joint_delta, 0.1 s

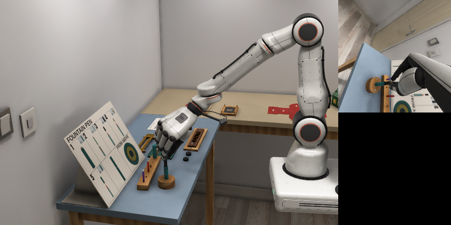R joints 7 -1 132 -96 -31 53, 586 38 135, 39 -16 -90, 55 83 9, 0, tips 20 53 177, 23 81 179, 9 62 98, -14 59 87, -30 57 79. Torso joints 466. Base. Camera 358 1523 863, 13 -93 -35, -99 -13 -3

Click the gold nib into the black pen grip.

R500500500501500499517t501485500i498514500m500500504r500500503l500499503 B500500500
